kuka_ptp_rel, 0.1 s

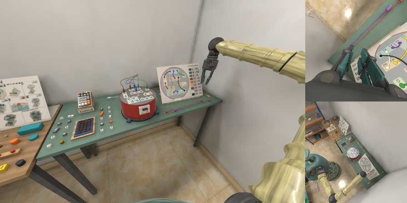R joints 148 65 40 86 -68 -98 -112, 687 -613 200, -2 3 -100, 82 57 0, 21. Torso joints 387. Base. Head -18 34. Camera 135 -29 494, 79 -25 -56, -31 -95 0

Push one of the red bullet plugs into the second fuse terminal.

PTP_REL {A1 -0.91, A2 0.67, A3 -1.19, A4 0.63, A5 -0.59, A6 2.21, A7 5.32}
